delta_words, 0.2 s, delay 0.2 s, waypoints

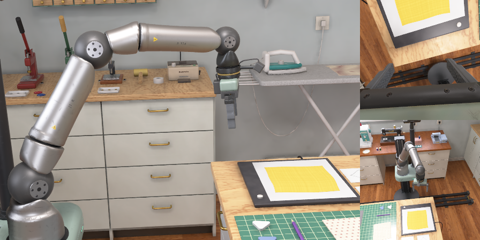R 139 466 1469, 9 100 -1, -13 0 -99, 110. Base. Camera 1554, -1 30 95, 100 3 0

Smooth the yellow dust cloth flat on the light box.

R right 79 down 34 near 54 ccw 1 B500499500
